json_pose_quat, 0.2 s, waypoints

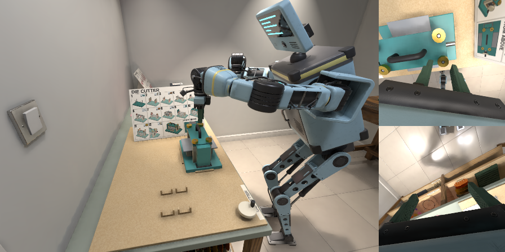R 383 -202 1041, 0 0 -100, 0 100 0, 110. L 586 188 1009, 0 0 -100, -11 -99 0, 39. Base. Camera 539 996 1359, 12 -89 -43, -99 -12 -3
{"right": {"position": [0.383, -0.202, 1.041], "rotation": [0.000, 0.000, -1.000, -0.001], "gripper": 0.110}, "left": {"position": [0.586, 0.188, 1.009], "rotation": [0.001, 0.999, -0.054, 0.000], "gripper": 0.039}, "base": [0.000, 0.000, 0.000]}

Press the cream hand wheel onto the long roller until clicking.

{"left": {"position": [0.573, 0.211, 1.046], "rotation": [0.005, 0.999, 0.033, -0.035], "gripper": 0.079}}
